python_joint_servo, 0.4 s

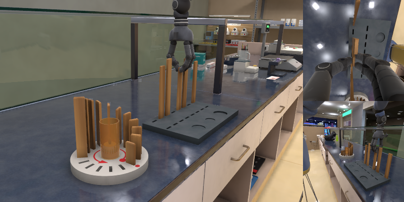R joints 133 40 -131 112 -68 27 -18, 701 -275 223, -4 1 -100, -99 12 4, 5, tips 0 -14 175, 15 13 178, -15 14 178. Torso joints 615. Base. Camera 222 863 423, 46 -84 -28, -87 -49 2
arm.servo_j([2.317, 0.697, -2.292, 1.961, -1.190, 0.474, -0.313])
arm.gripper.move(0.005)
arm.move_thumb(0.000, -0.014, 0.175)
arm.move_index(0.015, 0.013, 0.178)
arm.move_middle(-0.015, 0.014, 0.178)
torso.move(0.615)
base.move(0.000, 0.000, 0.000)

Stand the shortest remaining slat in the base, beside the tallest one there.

arm.servo_j([2.326, 0.696, -2.288, 1.959, -1.199, 0.484, -0.316])
arm.gripper.move(0.000)
arm.move_thumb(0.000, 0.003, 0.168)
arm.move_index(0.015, -0.001, 0.172)
arm.move_middle(-0.015, 0.001, 0.172)
